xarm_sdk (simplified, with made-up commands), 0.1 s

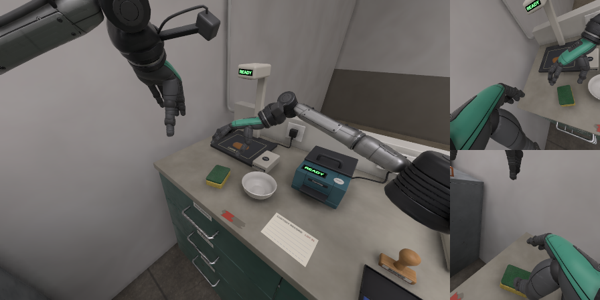R 617 -49 155, -22 36 -91, 48 85 22, 80, tips 15 22 124, 22 114 120, 4 120 123, -13 118 118, -30 107 100. L 524 91 302, 0 0 -100, -100 0 0, 96, tips 15 12 123, 21 -106 124, 4 -106 125, -13 -107 122, -28 -104 102. Camera 159 -4 446, 85 -4 -53, -5 -100 1
right.set_servo_cartesian([617.5, -49.0, 154.7, 166.3, -20.9, 155.7])
right.set_gripper_position(708)
right.move_thumb(15.4, 22.3, 124.0)
right.move_index(22.0, 114.4, 120.5)
right.move_middle(3.8, 120.0, 122.7)
right.move_ring(-13.5, 118.2, 117.6)
right.move_little(-30.1, 107.3, 100.4)
left.set_servo_cartesian([523.9, 91.1, 301.5, 180.0, 0.1, -89.9])
left.set_gripper_position(850)
left.move_thumb(15.1, 12.0, 123.1)
left.move_index(21.1, -105.7, 124.2)
left.move_middle(4.0, -106.2, 125.3)
left.move_ring(-12.5, -106.9, 121.5)
left.move_little(-28.1, -104.4, 102.2)

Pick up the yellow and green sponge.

right.set_servo_cartesian([633.3, -27.0, 140.7, 165.0, -21.1, 159.2])
right.set_gripper_position(714)
right.move_thumb(15.3, 22.2, 124.0)
right.move_index(22.3, 117.3, 118.8)
right.move_middle(3.9, 120.2, 122.6)
right.move_ring(-13.6, 118.0, 117.6)
right.move_little(-31.2, 110.3, 98.2)
left.set_servo_cartesian([524.1, 91.2, 301.5, 179.9, 0.0, -90.0])
